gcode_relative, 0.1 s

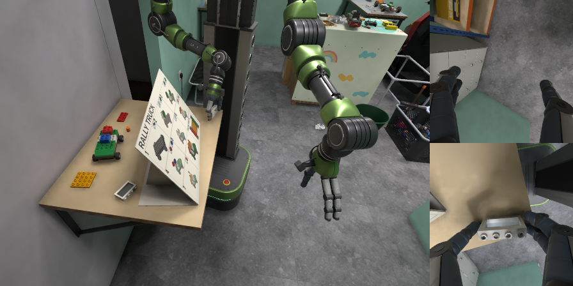R 227 45 17, 1 0 -100, -100 5 -1, 72, tips 0 -45 145, 12 44 147, -12 44 147. L 617 500 106, 31 16 -94, -83 -43 -34, 126, tips 0 75 145, 12 -74 147, -12 -74 147. Base. Camera 1073 328 662, -69 -22 -69, -34 94 4

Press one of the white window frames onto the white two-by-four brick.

T1 G91 G1 X0.0 Y0.0 Z0.0 A0.0 B0.0 C0.0 S64.8
T1 M100 (thumb) 0.0 2.5 -3.5
T1 M100 (index) 0.0 -2.5 -3.5
T1 M100 (middle) 0.0 -2.4 -3.5
